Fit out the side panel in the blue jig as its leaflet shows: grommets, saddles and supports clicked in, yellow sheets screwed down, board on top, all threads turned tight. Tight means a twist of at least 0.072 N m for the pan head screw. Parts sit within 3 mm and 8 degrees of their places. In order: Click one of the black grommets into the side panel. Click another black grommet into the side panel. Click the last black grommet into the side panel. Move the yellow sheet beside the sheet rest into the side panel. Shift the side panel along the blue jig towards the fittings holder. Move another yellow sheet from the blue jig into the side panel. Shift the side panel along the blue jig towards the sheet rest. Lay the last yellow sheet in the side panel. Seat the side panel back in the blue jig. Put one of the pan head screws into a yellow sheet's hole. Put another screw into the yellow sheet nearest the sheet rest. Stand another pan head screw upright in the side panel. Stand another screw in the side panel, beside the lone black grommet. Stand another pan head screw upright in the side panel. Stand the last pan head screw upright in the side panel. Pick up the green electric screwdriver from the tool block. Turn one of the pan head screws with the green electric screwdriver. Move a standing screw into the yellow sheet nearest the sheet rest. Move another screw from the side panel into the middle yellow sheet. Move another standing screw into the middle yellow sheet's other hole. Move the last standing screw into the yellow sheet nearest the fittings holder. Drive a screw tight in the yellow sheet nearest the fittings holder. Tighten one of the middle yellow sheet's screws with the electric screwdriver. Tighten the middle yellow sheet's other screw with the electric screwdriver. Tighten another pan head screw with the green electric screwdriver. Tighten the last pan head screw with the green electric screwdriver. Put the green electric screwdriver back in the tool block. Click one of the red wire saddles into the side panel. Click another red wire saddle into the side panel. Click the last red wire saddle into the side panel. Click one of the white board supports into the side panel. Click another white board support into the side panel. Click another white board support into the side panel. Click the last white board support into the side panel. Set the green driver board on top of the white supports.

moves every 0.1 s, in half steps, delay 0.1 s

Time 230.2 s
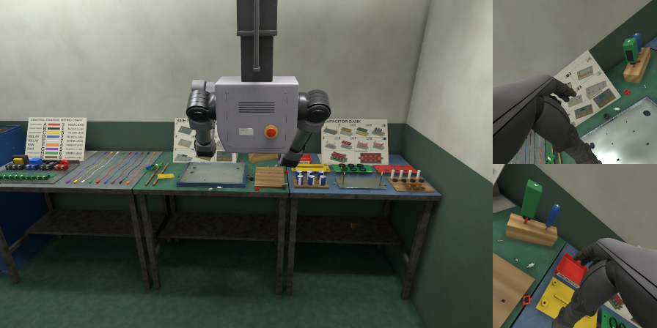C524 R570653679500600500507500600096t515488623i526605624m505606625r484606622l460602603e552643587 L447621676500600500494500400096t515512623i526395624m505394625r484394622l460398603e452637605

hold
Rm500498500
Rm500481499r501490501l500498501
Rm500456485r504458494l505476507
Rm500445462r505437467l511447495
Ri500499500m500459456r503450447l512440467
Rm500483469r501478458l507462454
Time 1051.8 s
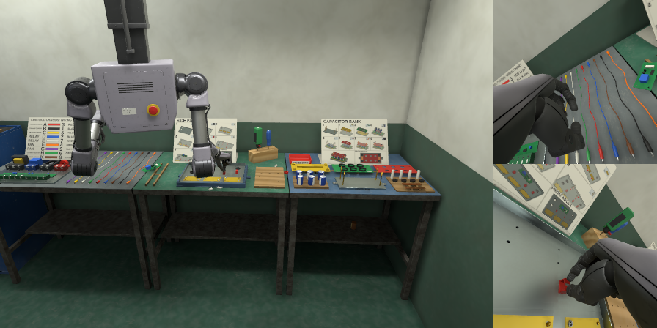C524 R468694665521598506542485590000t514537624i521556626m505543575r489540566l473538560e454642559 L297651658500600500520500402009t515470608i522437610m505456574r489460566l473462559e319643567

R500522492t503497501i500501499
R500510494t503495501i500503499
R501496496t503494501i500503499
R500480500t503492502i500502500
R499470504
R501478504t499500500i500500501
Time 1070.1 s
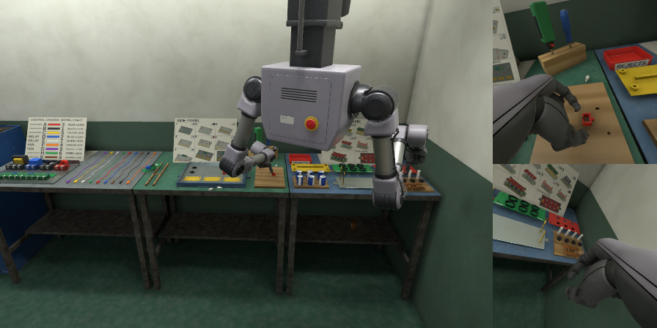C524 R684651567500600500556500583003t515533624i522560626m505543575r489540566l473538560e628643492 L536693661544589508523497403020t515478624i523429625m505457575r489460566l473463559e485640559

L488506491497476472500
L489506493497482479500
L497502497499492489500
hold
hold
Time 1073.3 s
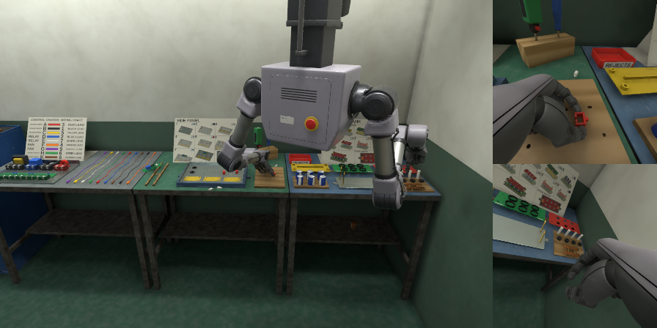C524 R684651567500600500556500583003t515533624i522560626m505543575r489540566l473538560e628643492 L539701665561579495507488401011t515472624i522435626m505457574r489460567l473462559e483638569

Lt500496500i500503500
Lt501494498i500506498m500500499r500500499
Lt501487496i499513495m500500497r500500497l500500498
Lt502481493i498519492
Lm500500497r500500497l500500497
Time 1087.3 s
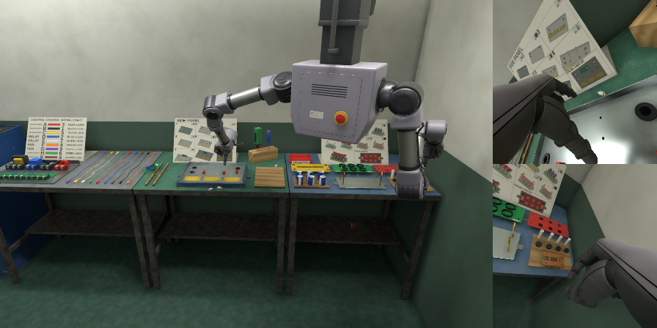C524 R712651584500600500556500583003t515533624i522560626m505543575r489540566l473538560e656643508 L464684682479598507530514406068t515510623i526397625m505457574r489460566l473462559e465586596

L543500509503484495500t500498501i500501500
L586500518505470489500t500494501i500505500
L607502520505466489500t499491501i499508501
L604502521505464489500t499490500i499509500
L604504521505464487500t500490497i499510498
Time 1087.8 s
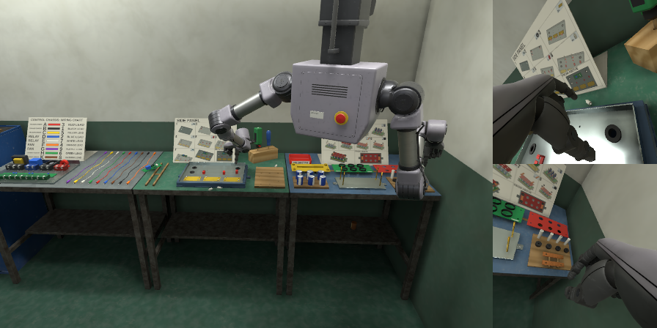C524 R712651584500600500556500583003t515533624i522560626m505543575r489540566l473538560e656643508 L482684685485599507551514415057t515502625i525404626m505457574r489460566l473462559e471601592

L604504521505466489500t500490492i499510493
L602508521505464489500t500490488i499510489
L602510522507464489500t500491486i499509486
L602512522507466489500t500490491i499509491
L602514521505466487500t500490495i499509495
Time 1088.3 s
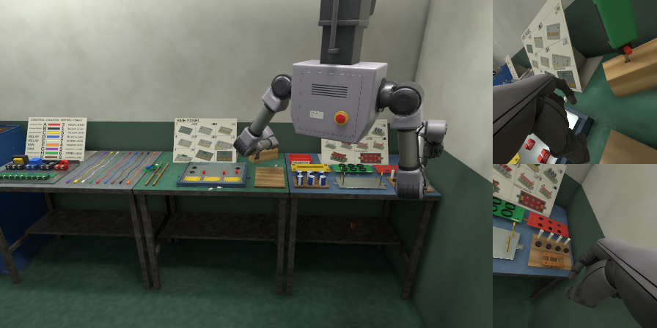C524 R712651584500600500556500583003t515533624i522560626m505543575r489540566l473538560e656643508 L511686691494599509578510438031t515485611i524422612m505457574r489460566l473462559e500630594

L600518520505466489500t500490499i499510499
L600524520505464489500t500495500i499505500
L602528521505464489500i499505500
L596530519505466489500i499504500
L575538515504474491500t500499500
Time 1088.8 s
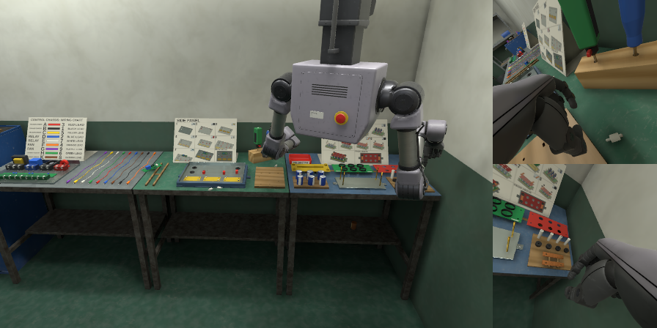C524 R712651584500600500556500583003t515533624i522560626m505543575r489540566l473538560e656643508 L539692697502599513595502468016t515475609i523433610m505457574r489460566l473462559e535638603

L547542508503484495500t500498500
L520528501t500496500
Lt501498499i500503499m500500499
L499500502t500500499i500501500m500499500
Lt500500499i500501499m500499500
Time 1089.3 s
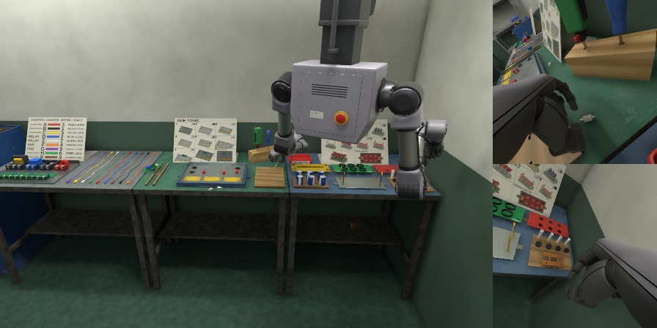C524 R712651584500600500556500583003t515533624i522560626m505543575r489540566l473538560e656643508 L549699699504599515597500478011t515472609i522436609m505457574r489460566l473462559e548636608

L499502502t500499500i500498500m500500501
L496516509501498498500
L492530516502496499500i500499501
L495536513
L498534506
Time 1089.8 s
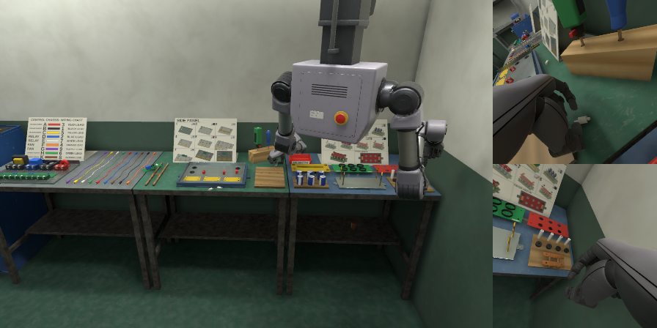C524 R712651584500600500556500583003t515533624i522560626m505543575r489540566l473538560e656643508 L547703701504599516598499479011t516472608i523435610m505456575r489460566l473462559e550635611

L498526499
L498518499
L501510498
hold
Lt500500501
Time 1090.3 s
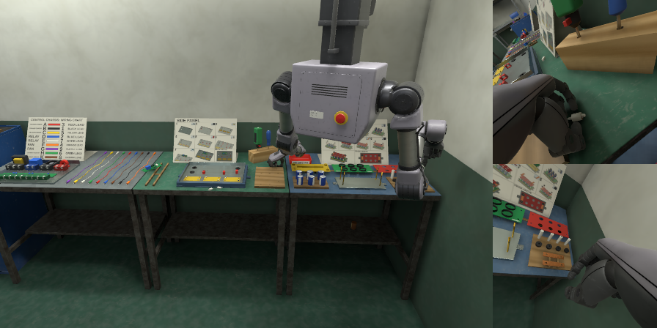C524 R712651584500600500556500583003t515533624i522560626m505543575r489540566l473538560e656643508 L547708702504599516598499479010t516471608i522436609m505456575r489460566l473462559e552633613

Lt500499501i500501500
Lt500496500i500505500
L501504498
Li500505500
Lt500498501i500504501
Lt500498501i500504501
Lt500497500i500505500
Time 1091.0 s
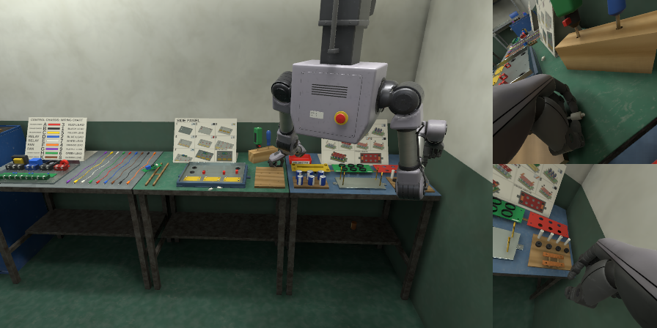C524 R712651584500600500556500583003t515533624i522560626m505543575r489540566l473538560e656643508 L547708702504599516598499479004t516468608i522442609m505456575r489460566l473462559e552633613

Lt500496500i499505500
Lt500499500i500501499m500500499
Lt501497499i500503498m500500498r500500498l500500499
Lt501495497i500505496m500500497r500500497l500500497
Lt501495498m500500497
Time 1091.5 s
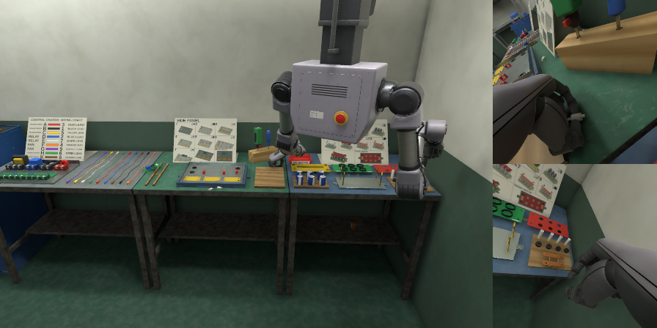C524 R712651584500600500556500583003t515533624i522560626m505543575r489540566l473538560e656643508 L547708702504599517598499479001t515467608i522444610m505456574r489460566l473462559e552633614

Lt500494498m500500497r500500497
Lm500500497r500500497l500500498
Li500505498m500500497l500500498
L499500498t501494498i499506497m500500497r500500497l500500498
L500494500t501491497i499509496m500500497l500499498
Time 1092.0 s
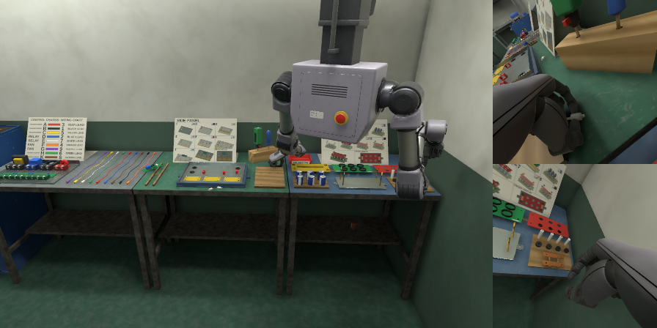C524 R712651584500600500556500583003t515533624i522560626m505543575r489540566l473538560e656643508 L547709702504599516598499479001t515466607i522445609m505456569r489460561l473462556e552633614

L499484502t502492497i500508496m500500497r500499497l500499498
L499466502t502495499i500505498m500500497l500499498
L500458500t502497499i500504498m500500497r500499498l500499498
L500472500t502496499m500499498r500499499
Lt501494498i499506497r500499499l500499499
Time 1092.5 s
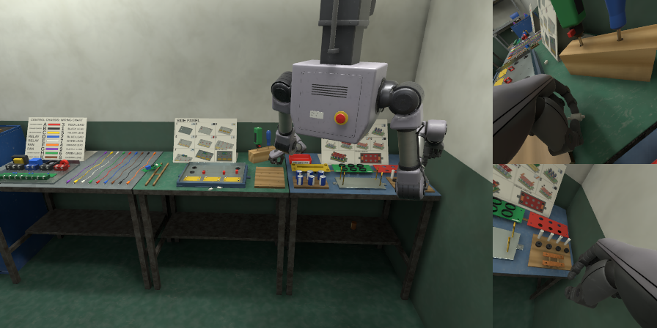C524 R712651584500600500556500583003t515533624i522560626m505543575r489540566l473538560e656643508 L547702702504599516598499479001t515466608i522445610m505456564r488459557l473461552e550634612

Lt501495498i500505497r500499499
Lt501496498
L494496498498502501500
L463482490493506511500r500500501
L428468481487512519500
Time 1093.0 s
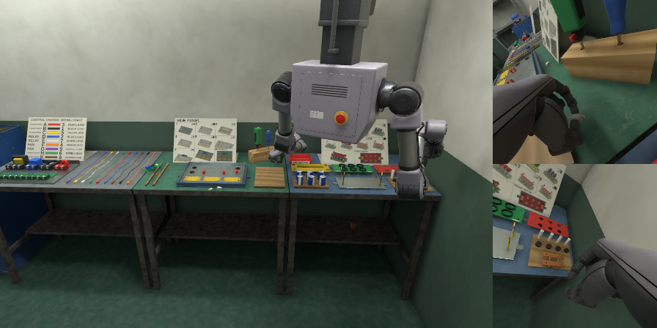C524 R712651584500600500556500583003t515533624i522560626m505543575r489540566l473538560e656643508 L547701702504599516598499478001t515467608i522445610m505455563r488457556l472460551e549634611

L413468477484516523500t502495498
L412474475481518524500t502494498i500505497
L413480475481516524500t502493497i500506496r500500499
L412484475481516524500t501492497i499507496
L413486475481516524500t501493498
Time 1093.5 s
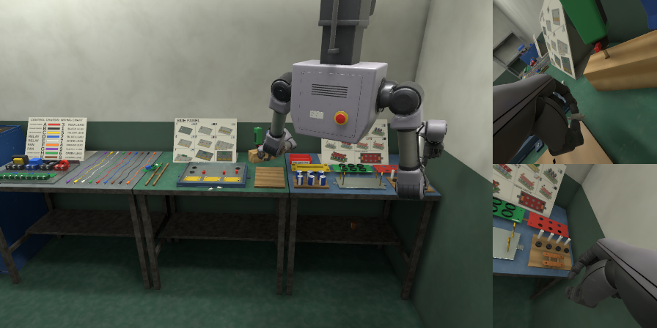C524 R712651584500600500556500583003t515533624i522560626m505543575r489540566l473538560e656643508 L526694696487599503593513465001t515466608i522445609m505455563r488457557l472460551e534637607

L415488476481516524500t502492497
L417490476479514524500t502492497i499508495
L417492476479514524500t502491496i499509494
L419494477479514524500
L420496475479514524500t502490496i499510495
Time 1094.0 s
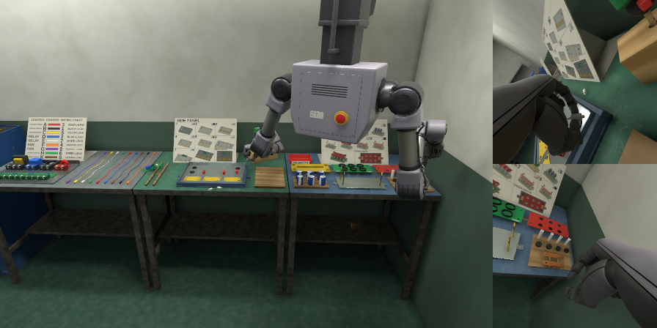C524 R712651584500600500556500583003t515533624i522560626m505543575r489540566l473538560e656643508 L499690688462591487580526447000t515466608i522446609m505455563r488457556l472460551e519635602

L424498476479514524500t503490496
L421498477477514523500t503492497i499508496
L421502477477514523500t503491496i499509494
L425506478477512523500t502494498i499507496m500500499
L429514477477512523500t502492497i499508495
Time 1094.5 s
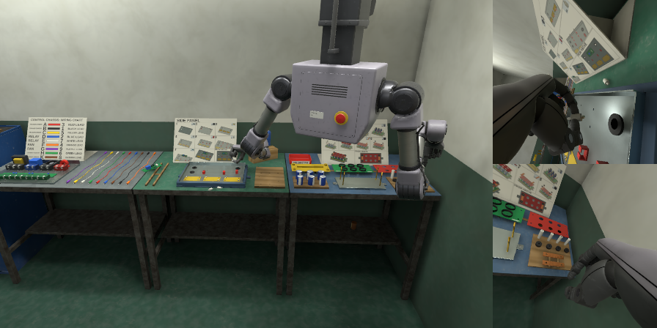C524 R712651584500600500556500583003t515533624i522560626m505543575r489540566l473538560e656643508 L476689681440577476566529431000t515466608i521446610m505455563r488457556l472460551e507632599

L435524481478512521500t502493498i499507496
L456536486486508513500t502494498i499506497
L483540495t503493497i500507496
L496528499t503492496
Lt502491496i499509494
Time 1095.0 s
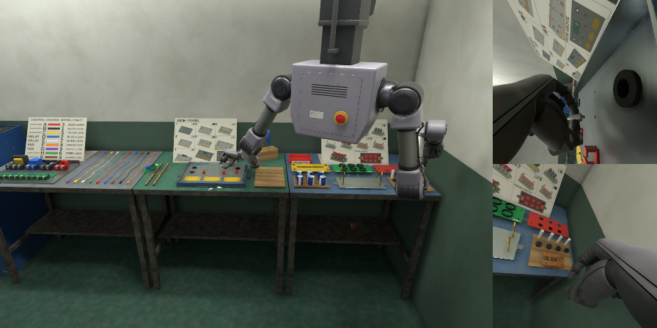C524 R712651584500600500556500583003t515533624i522560626m505543575r489540566l473538560e656643508 L462695676428563470556527421001t515466608i521446610m505455562r488457556l472460551e508632599

Lt502492497i499508495
Lt502495499i500505497
Lm500500501
Lt502495498
L501500498r500500501
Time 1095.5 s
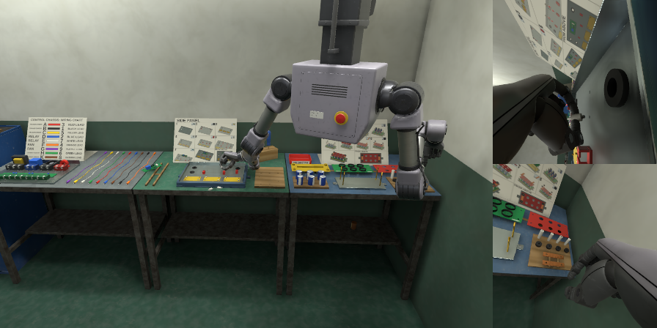C524 R712651584500600500556500583003t515533624i522560626m505543575r489540566l473538560e656643508 L462697676428563471556527422001t515466608i522446610m505455562r488457556l472460551e509633600

hold
hold
hold
L502506501499500502500
L504512501
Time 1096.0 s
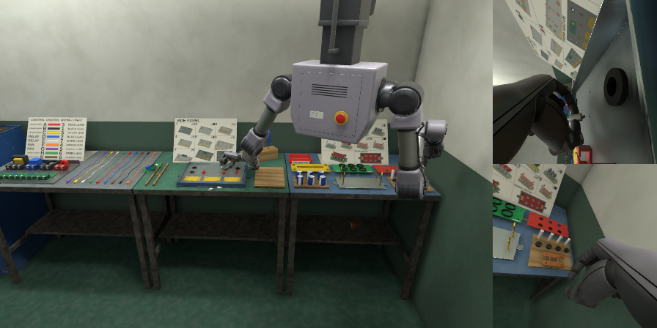C524 R712651584500600500556500583003t515533624i522560626m505543575r489540566l473538560e656643508 L462697676428563471556527422001t515466608i522446610m505455563r488457557l472460551e509633600

L504512501
L500508500
L496504499
L497502497
L498502499
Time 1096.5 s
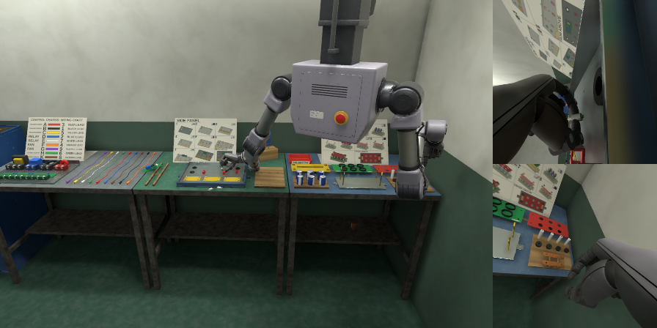C524 R712651584500600500556500583003t515533624i522560626m505543575r489540566l473538560e656643508 L462699676427562470556527422001t515466608i522446610m505455563r488457557l472460551e511633601

L500502500
L504502501
L507502504t502494498
L509502504t502493497i500506496
L511502505t502492497i499507496r500500499
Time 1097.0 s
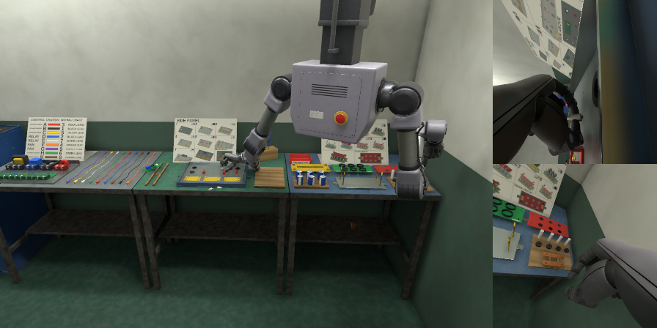C524 R712651584500600500556500583003t515533624i522560626m505543575r489540566l473538560e656643508 L463699677427562470556527422001t515466608i522446610m505455563r488457557l472460551e512633601

Lt502491496i499508495
Lt502492497i499507496
Lt503492496i499508495
hold
L502500501t502494497i499506496
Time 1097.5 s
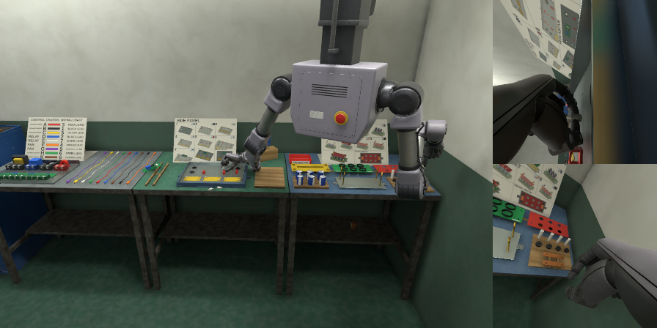C524 R712651584500600500556500583003t515533624i522560626m505543575r489540566l473538560e656643508 L464699677428562470556527422001t514466608i522446610m505455563r488457556l472460551e513633602

Lt501498499i500502499
Lt500501500i500499500
hold
Lt500501500i500499500
Lt500501500
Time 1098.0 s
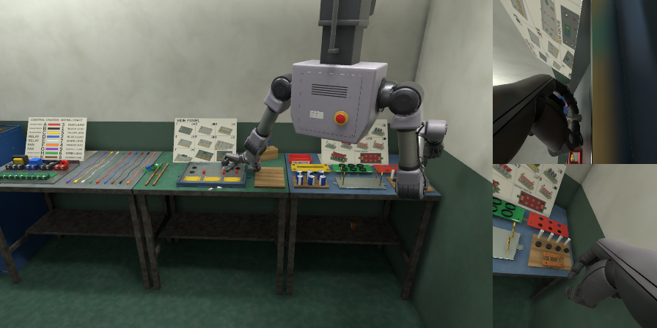C524 R712651584500600500556500583003t515533624i522560626m505543575r489540566l473538560e656643508 L464699677428562470556527421003t514467608i522444610m505455563r488457556l472460551e513633602

Lt500503500i500497500
Lt501507501i501492500m500501503r500501503l500501502
Lt501505500i501493500m500501507r500502506l500501504
Lt501501500m500502507r500503507l500501504
Lt501498500m500500506r500501506l500501505
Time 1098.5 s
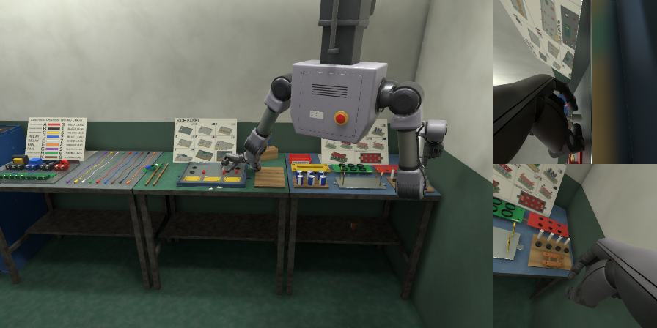C524 R712651584500600500556500583003t515533624i522560626m505543575r489540566l473538560e656643508 L464699677428562470556527422011t515473609i522437610m505456568r488459560l473461554e513633602

L501500498m500500504r500500504l500501504
Lm500499503l500501503
Lm500500502r500500502l500500502
L502500499l500500501
hold
